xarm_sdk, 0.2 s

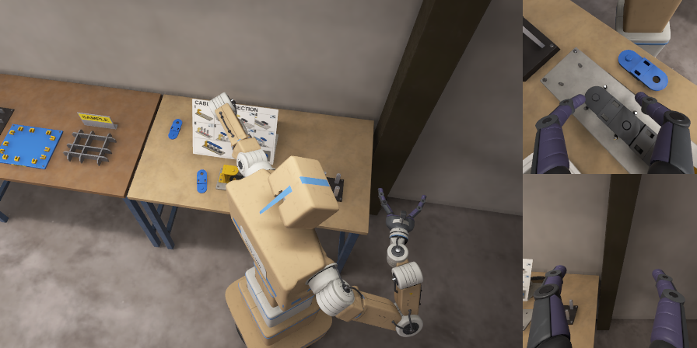R 424 -92 530, 67 74 -7, 75 -66 8, 126, tips 0 -74 146, 0 74 147. L 124 428 71, 7 -57 -82, -100 -9 -2, 75, tips 0 46 146, 0 -45 146. Base. Camera -322 -475 1895, 22 44 -87, 88 -47 -1
right.set_servo_cartesian([423.6, -91.5, 529.9, 133.3, -83.9, 94.9])
right.set_gripper_position(850)
right.move_thumb(0.0, -74.4, 146.1)
right.move_index(0.0, 73.7, 146.7)
left.set_servo_cartesian([123.7, 428.1, 71.0, -178.3, -35.2, -85.5])
left.set_gripper_position(505)
left.move_thumb(0.0, 46.1, 145.6)
left.move_index(0.0, -45.4, 146.5)
base.move(0.0, 0.0, 0.0)

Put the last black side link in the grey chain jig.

right.set_servo_cartesian([423.6, -91.7, 529.9, 132.9, -84.0, 95.3])
left.set_servo_cartesian([118.8, 422.9, 75.7, -179.4, -34.0, -93.8])
left.set_gripper_position(507)
left.move_thumb(0.0, 46.3, 145.6)
left.move_index(0.0, -45.6, 146.5)
